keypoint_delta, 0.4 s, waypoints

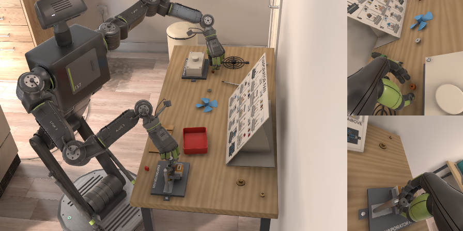R -97 1238 1187, 1 100 0, 69 -1 -72, 13, tips 14 33 124, 24 60 125, 6 62 125, -10 40 60, -21 40 55. L 112 1293 1863, -1 100 0, -36 0 93, 28, tips 15 -25 124, 23 -68 125, 6 -68 125, -10 -40 66, -22 -39 60. Base. Camera 2193, -4 65 76, 100 7 0

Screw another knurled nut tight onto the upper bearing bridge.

R501500498482499477512499524t501499500i500500501m500498500r500500505l500500505 L499499499502500496499500505t500500500i500499500m500500500r500500500l500500500 B500500500
